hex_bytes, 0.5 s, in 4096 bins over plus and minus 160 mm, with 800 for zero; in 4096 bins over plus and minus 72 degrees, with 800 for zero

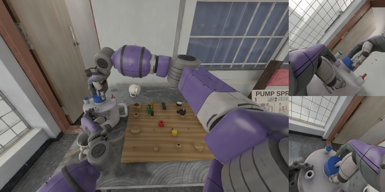R -242 266 450, 0 100 0, -82 0 58, 56, tips 14 11 124, 24 82 125, 6 82 125, -10 41 59. L -216 310 375, 7 13 99, 98 20 -10, 41, tips 15 -8 125, 15 -86 125, 6 -44 75, -10 -40 66. Base. Head -48 31. Camera 443, 0 51 86, 100 0 0

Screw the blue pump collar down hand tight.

7FD80080A8047FBE5990B8007DE80580981D80B80280F8028008147DE800800800800800800940800800800800800800800800800800800800800800800800800
